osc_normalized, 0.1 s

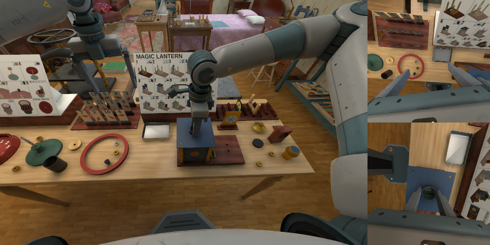R 458 -76 176, 0 1 -100, 100 -5 0, 48. L 583 219 309, 0 0 -100, 18 -98 0, 128. Base. Camera 134 -5 607, 65 -5 -76, -8 -100 0

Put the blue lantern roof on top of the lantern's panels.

[0.001, -0.002, -0.040, 0.000, 0.000, 0.000, 0.40, 0.000, 0.000, 0.000, 0.000, 0.000, 0.000, -1.00, 0.000, 0.000, 0.000]
